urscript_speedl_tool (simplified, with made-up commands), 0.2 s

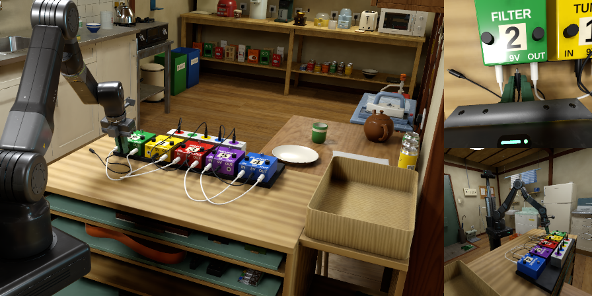R -315 669 1630, 10 96 24, 93 -1 -36, 11. Base. Camera 720, 2 37 93, 100 -5 0

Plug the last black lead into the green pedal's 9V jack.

speedl(in_tool([0.001, -0.002, 0.007, 0.00, 0.00, 0.00]), a=5)
rq_move(254)
set_base([0.000, 0.000, 0.00])
